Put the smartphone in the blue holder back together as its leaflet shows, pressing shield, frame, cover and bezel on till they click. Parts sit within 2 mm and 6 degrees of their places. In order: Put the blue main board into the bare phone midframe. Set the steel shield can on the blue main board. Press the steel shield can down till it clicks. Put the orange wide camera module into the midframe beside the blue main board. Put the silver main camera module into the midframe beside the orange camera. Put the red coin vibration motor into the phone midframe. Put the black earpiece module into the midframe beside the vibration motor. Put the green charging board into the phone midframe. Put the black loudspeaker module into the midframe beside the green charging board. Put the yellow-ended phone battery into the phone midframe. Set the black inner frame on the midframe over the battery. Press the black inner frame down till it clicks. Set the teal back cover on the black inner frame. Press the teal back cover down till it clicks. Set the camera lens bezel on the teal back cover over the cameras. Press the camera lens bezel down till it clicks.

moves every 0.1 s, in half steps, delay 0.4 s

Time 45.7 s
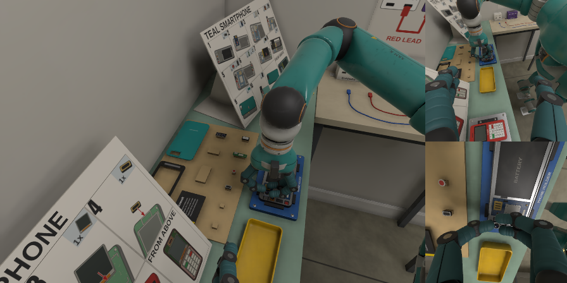C543 R528625343500600500599500488003t500489630i512507630m488511632e570563406 L519578275537551578587511452126t500575645i512426647m488426647e517603181

R500508500
Rt500502499m500496497
Rt500501500m500499499
Rt500499500i500501500m500501500
Rt500498500i500503500m500503501
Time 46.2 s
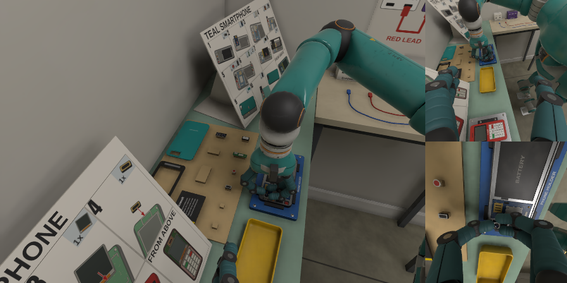C543 R528628343501600500599499488003t500489630i512507630m488511632e570564406 L519578275536551578587511452126t500575645i512426647m488426647e517603181

Rt500496500i500504500m500504500
Ri500506501
Rt500498499m500501499
Ri500504500
Ri500502500
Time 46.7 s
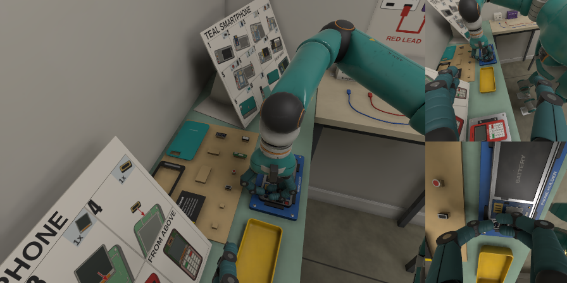C543 R528628343500600500599499488006t500487630i512508630m488513632e570564406 L519578275536551578587511452126t500575645i512426647m488426647e517603181

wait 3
R498484502
R495470507
R482472522
R470482537502498500500
R462486544
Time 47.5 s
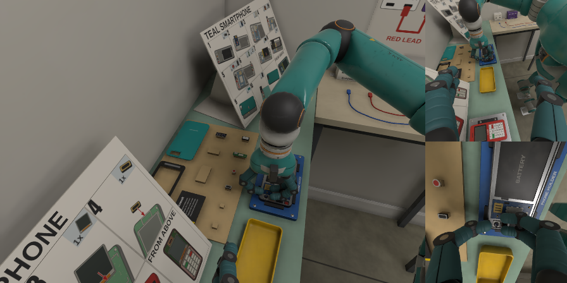C543 R528628343500600500599500488013t500485629i512514630m488515631e570564406 L519578275537551578587511452126t500575645i512426647m488426647e517603181

R461488546500498500500
R452500557500496500500
R444514564500494500500e500508502
R457526551502494500500e498506500
R477528527502496502500e496512500
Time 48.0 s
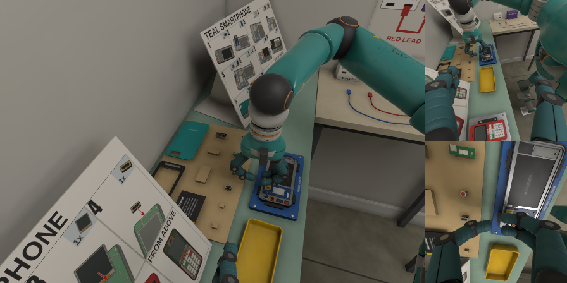C543 R522622350501600500599500489013t500485629i512514630m488515631e572562407 L519578275536551578587511452126t500575645i512426647m488426647e517603181

R491518509e498508500
hold
hold
hold
hold
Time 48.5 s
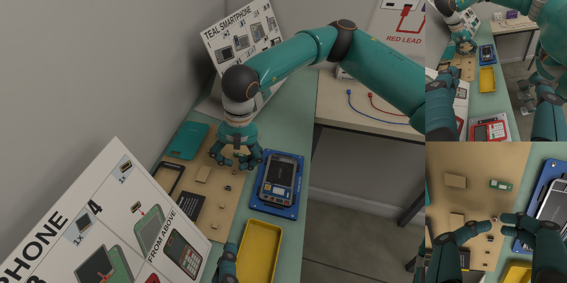C543 R511626363501600501600499494013t500485629i512514630m488515631e572565407 L519578275536551578587511452126t500575645i512426647m488426647e517603181

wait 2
R500506500500498500500
R500512498
R500514498
R498512498
hold
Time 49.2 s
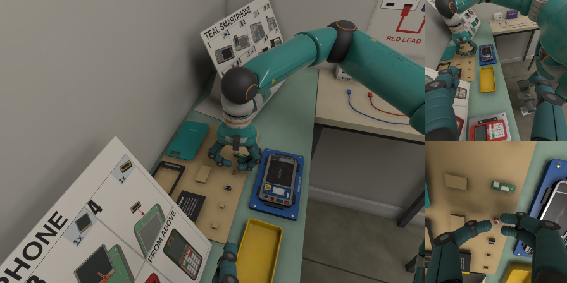C543 R511626364500600501600500494013t500485629i512514630m488515631e572565407 L519578275536551578587511452126t500575645i512426647m488426647e517603181

R500502500
Rt500504500i500496500m500496500
Rt500505500i500495500m500495500
Ri500495500m500495500
Rt500504500i500495500m500495500
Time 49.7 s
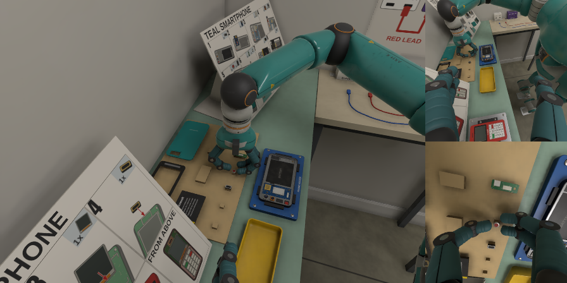C543 R510629363500600501600500495013t500485629i512514630m488515631e571566407 L519578275536551578587511452126t500575645i512426647m488426647e517603181

Rt500503500i500495500m500495500
Rt500499500i500498500m500499499
Rt500500498i500500499m500498498
Rt500503498i500498499m500496498
Ri500498499m500497499
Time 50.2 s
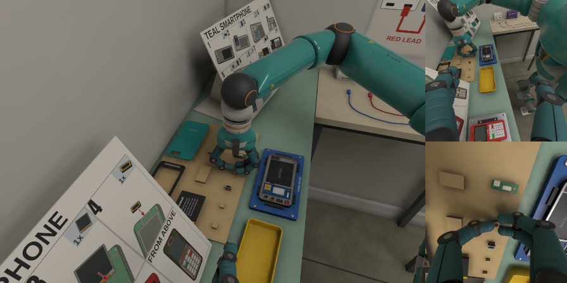C543 R511629363500600501600500495003t500489629i512509631m488510631e571566407 L519578275536551578587511452126t500575645i512426647m488426647e517603181

Rt500502500i500499500
Rt500501500i500499500
Rt500501500m500499500
hold
Ri500499500
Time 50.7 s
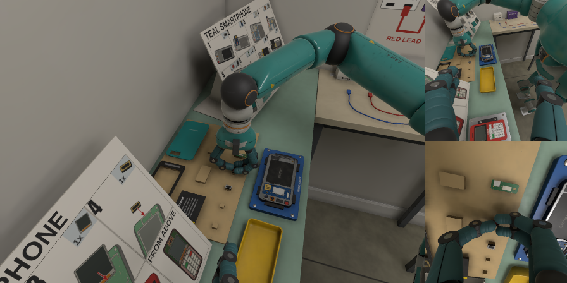C543 R511629363500600501600500495000t500492628i512505630m488506630e571566407 L519578275537551578587511452126t500575645i512426647m488426647e517603181

Rt500501500m500499500
hold
R500492500
R502484500i500499500m500499500
R511474493500498500500
R524468479t500501500
R544470461500498500500
R563478447500498500500
R574488440i500499499
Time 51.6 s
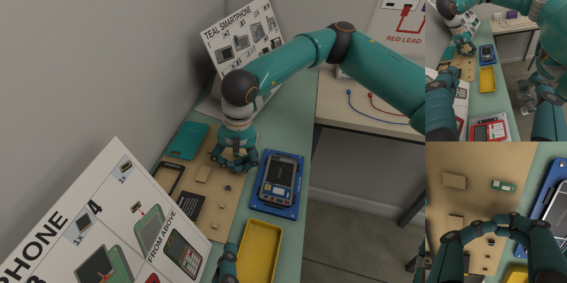C543 R511627363500600501600500495000t500493628i512504630m488504630e572566407 L519578275537551578587511452126t500575645i512426647m488426647e517603181

R578496438498496498500
R572506440e497490494
R565516447500498498500i500499500
R546520461500498498500
R526520477
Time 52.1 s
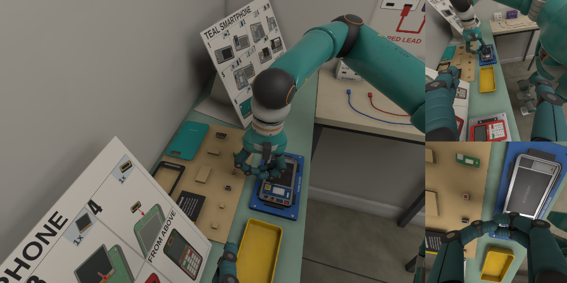C543 R526621351500600501600500497000t500493629i512504630m488504630e575562408 L519578275537551578587511452126t500575645i512426647m488426647e517603181

R511514491498498500500
hold
hold
hold
hold
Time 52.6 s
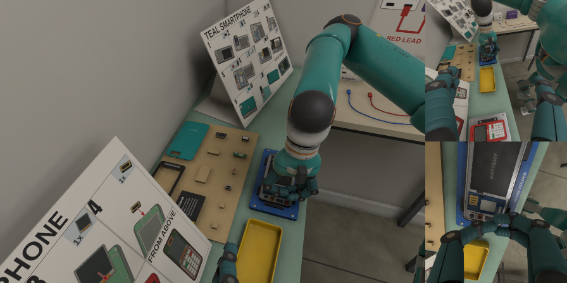C543 R539625340500600500600500499000t500493629i512504630m488504630e573562407 L519578275537551578587511452126t500575645i512426647m488426647e517603181

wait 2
Rt500499500i500501500m500501500
Rt500494501i500507501m500507501
Rt500488501i500514501m500514501
Rt500487500i500515500m500515500
Rt500491501m500510500
Rt500495500
Rt500498500
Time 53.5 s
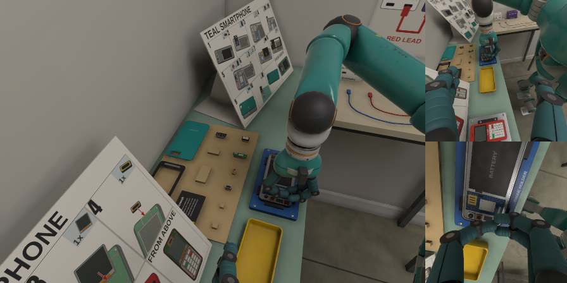C543 R539625340500600500600500500000t500492629i512506630m488506630e573562407 L519578275536551578587511452126t500575645i512426647m488426647e517603181

hold
hold
hold
hold
hold
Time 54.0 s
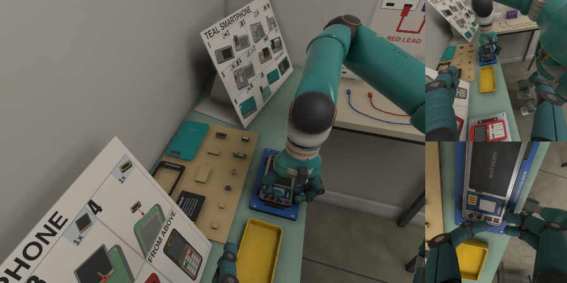C543 R539625340500600500600500500025t500478629i512520630m488520631e573562407 L519578275537551578587511452126t500575645i512426647m488426647e517603181

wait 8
R496490502
R490480505t500505500i500496500m500496500
R475482511500502500500t500506500i500495500m500495500
R461494516502506498500i500495500m500495500
R469510513502508498500t500501499i500499499m500499499
R483518508500506500500t500506497i500495498m500495498
R494512503t500499500i500499500m500499500
Rt500504498i500495498m500495498
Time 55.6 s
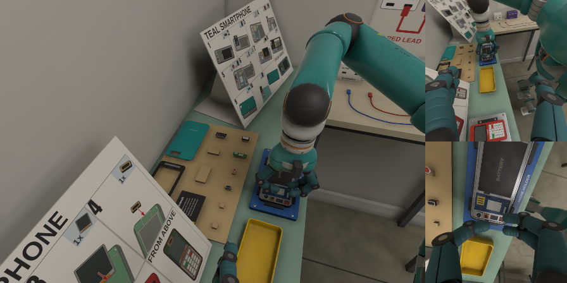C543 R535622342500600500600500498017t500483629i512517630m488517631e573561407 L519578275536551578587511452126t500575645i512426647m488426647e517603181

Rt500498501i500501501m500501501
Rt500502500i500498500m500498500
Rt500498502i500502502m500502502
Ri500501501
Rt500499501
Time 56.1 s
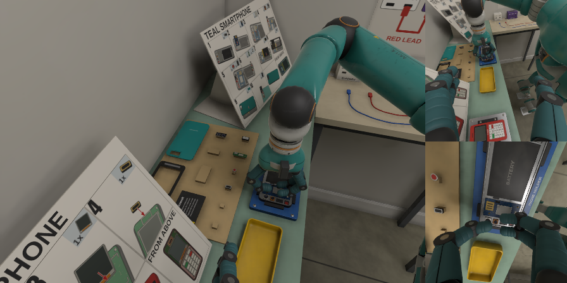C543 R532625343501600500600499495009t500486628i512513629m488512629e572563407 L519578275536551578587511452126t500575645i512426647m488426647e517603181

Rm500501500
hold
hold
R498506500
R496512500
R498516500
R500514500
R500508500
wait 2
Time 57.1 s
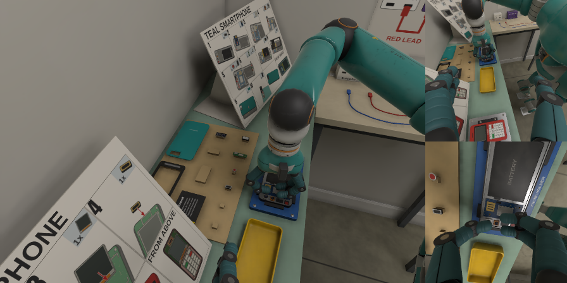C543 R531626343501600500600499495012t500485629i512514630m488514631e572563407 L519578275536551578587511452126t500575645i512426647m488426647e517603181

Rt500504500i500496500m500496500
Rt500505500i500495500m500495500
Rt500505500i500495500m500495500
Rt500504500i500495500m500495500
Rt500504500i500495500m500495500
Rt500504500i500496500m500495500
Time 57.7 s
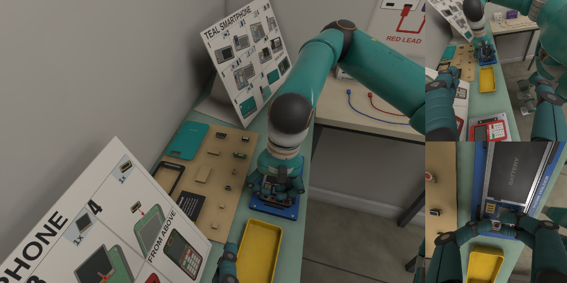C543 R531628343501600500600499495008t500487629i512512631m488512631e571564407 L519578275536551578587511452126t500575645i512426647m488426647e517603181

Rt500500499i500499500m500499500
Rt500502499i500498499m500498499
Rt500502499i500498499m500498499
Rt500502499m500498499
Ri500498499
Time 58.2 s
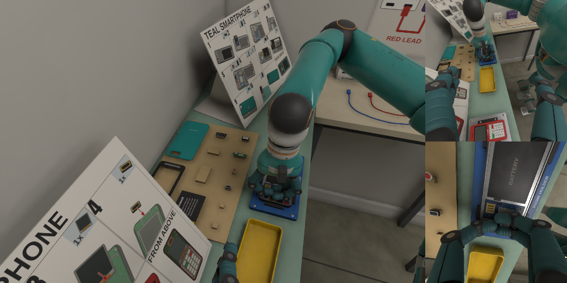C543 R531628343501600500600499495000t500493629i512505631m488505631e571564407 L519578275537551578587511452126t500575645i512426647m488426647e517603181

Ri500499500
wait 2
R500492500
R502482500
R506472497500498500500
R512466495500496500500
R527480487500496500500e508480501
R542500481500496500500
R533516487500496500500
R515524494500496500500
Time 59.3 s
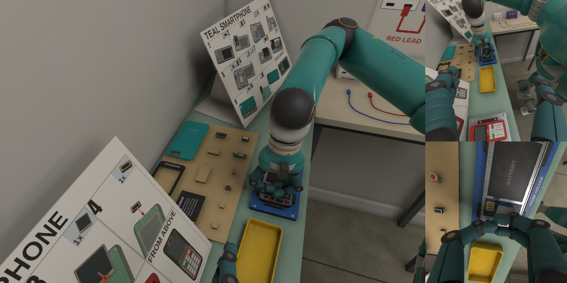C543 R532624343501600500600499495000t500494629i512504630m488504630e572563407 L519578275537551578587511452126t500575645i512426647m488426647e517603181

R504518498
hold
hold
hold
hold
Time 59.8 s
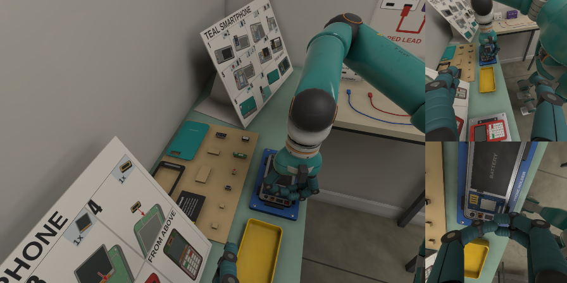C543 R539625340500600500600500499000t500494629i512504630m488504630e573561407 L519578275537551578587511452126t500575645i512426647m488426647e517603181

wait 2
R498494502
R494488505500498500500
R487484509500488500500t500498500i500502500m500502500
R480484516500476500500t500494500i500507500m500507500
R470486525500460500500t500491501i500510500m500510500
R463490530500448500500
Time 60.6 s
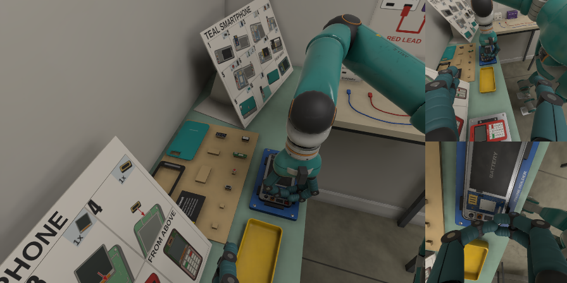C543 R539624340500600500600500500000t500494629i512504630m488504630e573562407 L519578275537551578587511452126t500575645i512426647m488426647e517603181

R457492533500444500500
R453496535500442500500
R452500537500442502500e498502498
R454502537500442502500
R453504535500442502500
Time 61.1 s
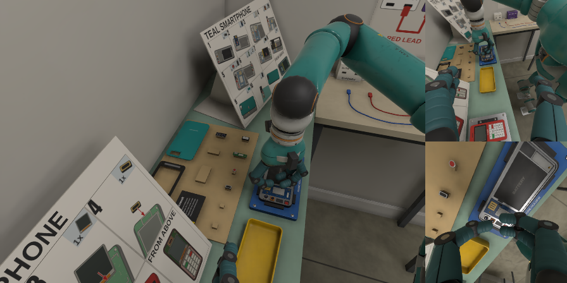C543 R531621346501600500594499533011t500486630i512513630m488513630e574562408 L519578275536551578587511452126t500575645i512426647m488426647e517603181

R453508535502442500500
R457510533502442500500
R463514530500442502500
R468516523500442502500
R476516519500444502500
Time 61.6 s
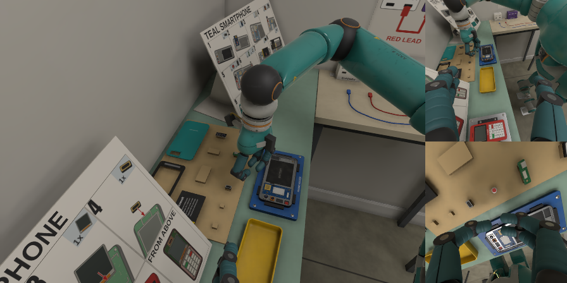C543 R518621356501600500564500577013t500485630i512514631m488514630e573564408 L519578275536551578587511452126t500575645i512426647m488426647e516603181

R487516511500454500500
R494514505500468500500e498500500
R496508500500484502500
hold
hold
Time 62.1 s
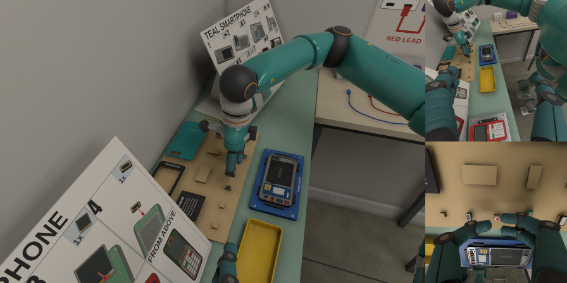C543 R510625362501600500516499599013t500485630i512514631m488514630e570568407 L519578275536551578587511452126t500575645i512426647m488426647e517603181

R502500500500500500500
hold
hold
hold
R500506502
R500512502502500500500
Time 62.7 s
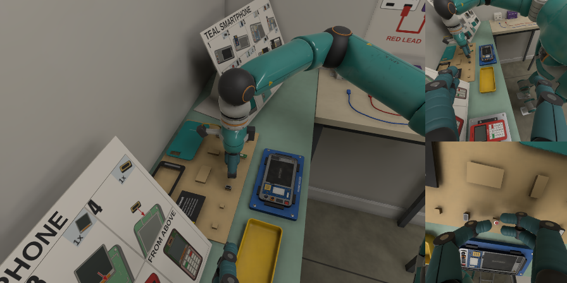C543 R509627363500600501505499600013t500485630i512514631m488514630e570568407 L519578275537551578587511452126t500575645i512426647m488426647e517603181

R500514500
R500512498
hold
R500502500
hold
hold
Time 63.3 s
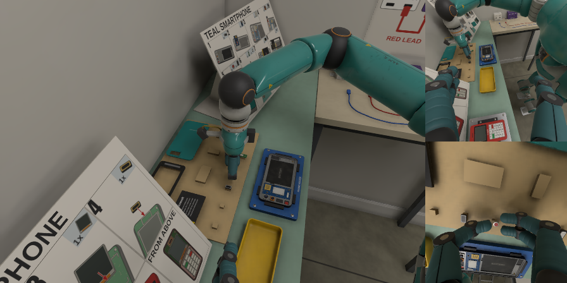C543 R509629363500600501505499600013t500485630i512514631m488514630e570569407 L519578275537551578587511452126t500575645i512426647m488426647e517603181

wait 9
R498502500
hold
hold
Rt500505500i500496500m500496500
Rt500506500i500495500m500495500
Ri500495500
Rt500504500i500495500m500495500
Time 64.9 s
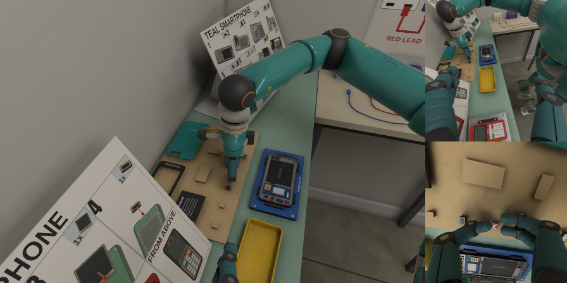C543 R509630363500600501505499600013t500485630i512514631m488514630e570569407 L519578275537551578587511452126t500575645i512426647m488426647e517603181

Rt500499500i500495500m500500501
Ri500495500
Rt500501498i500500499m500499499
Rt500503498i500500499m500497498
Rt500503499
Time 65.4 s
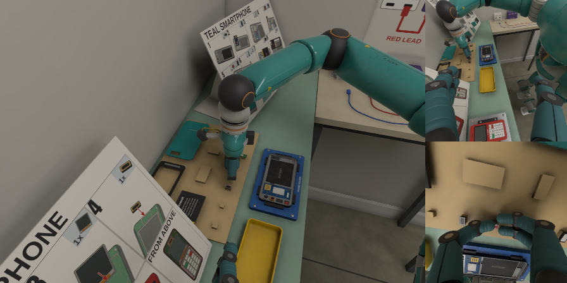C543 R509630363500600501505499600002t500490630i512508631m488510631e570569407 L519578275536551578587511452126t500575645i512426647m488426647e517603181

hold
Rm500499500
Rt500501500
hold
Ri500499500
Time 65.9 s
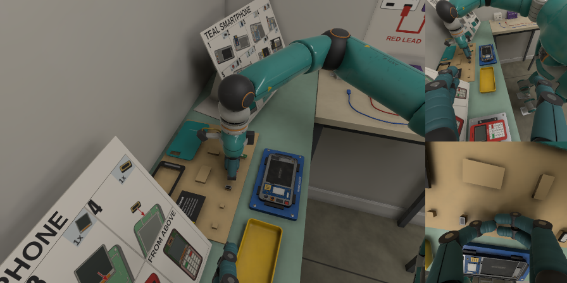C543 R509630363500600501505499600000t500492628i512506630m488508630e570569407 L519578275537551578587511452126t500575645i512426647m488426647e517603181

Rm500499500
R500498500t500502499i500498499m500498499
R500492500t500506496i500495497m500494497
R502488500500502500500
R506488497500512500500t500501499i500499499m500499499
R510490495500522500500t500494501i500506501m500506501
R515494494500536498500t500489503i500510502m500510502
R519496492500548498500i500510502m500509502
